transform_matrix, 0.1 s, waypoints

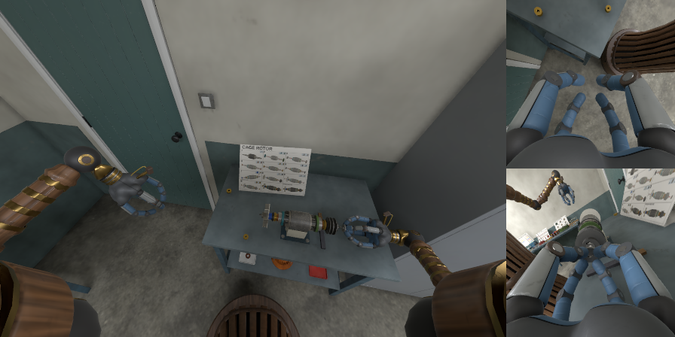R 464 -452 112, 18 98 0, 27 -5 -96, 18, tips 0 -19 176, 20 0 177, 0 18 176, -20 -1 177. L 494 399 286, 0 -43 -91, -48 -79 37, 37, tips 0 29 179, 29 0 179, 0 -28 179, -29 0 179. Base. Head 0 46. Camera 115 0 896, 69 0 -72, 0 -100 0
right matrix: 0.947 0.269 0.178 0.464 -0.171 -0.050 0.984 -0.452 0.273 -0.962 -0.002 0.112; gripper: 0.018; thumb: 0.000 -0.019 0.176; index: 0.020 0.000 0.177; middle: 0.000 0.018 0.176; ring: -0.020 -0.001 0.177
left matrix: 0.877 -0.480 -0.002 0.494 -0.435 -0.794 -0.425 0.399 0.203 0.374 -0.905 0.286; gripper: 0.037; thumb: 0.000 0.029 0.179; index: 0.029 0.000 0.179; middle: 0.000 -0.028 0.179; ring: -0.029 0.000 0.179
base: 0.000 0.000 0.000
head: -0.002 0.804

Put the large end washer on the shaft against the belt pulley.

right matrix: 0.947 0.269 0.178 0.464 -0.171 -0.050 0.984 -0.450 0.274 -0.962 -0.001 0.112; gripper: 0.003; thumb: 0.000 -0.010 0.171; index: 0.005 0.000 0.168; middle: 0.000 0.005 0.168; ring: -0.004 0.000 0.168
left matrix: 0.877 -0.480 -0.002 0.493 -0.435 -0.794 -0.425 0.398 0.203 0.374 -0.905 0.286; gripper: 0.038; middle: 0.000 -0.029 0.179
base: 0.000 0.000 0.001
head: -0.004 0.807
